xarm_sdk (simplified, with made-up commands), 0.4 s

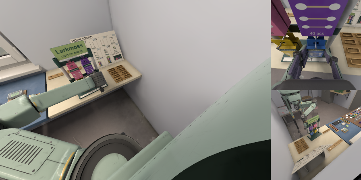R 795 -59 105, 76 4 -65, 7 -100 1, 51. Base. Camera 220 -42 591, 53 -35 -77, -56 -83 0
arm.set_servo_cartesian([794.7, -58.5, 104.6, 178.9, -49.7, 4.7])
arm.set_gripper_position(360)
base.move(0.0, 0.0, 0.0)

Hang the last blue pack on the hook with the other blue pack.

arm.set_servo_cartesian([794.4, -58.7, 104.4, 178.8, -49.8, 4.7])
arm.set_gripper_position(466)
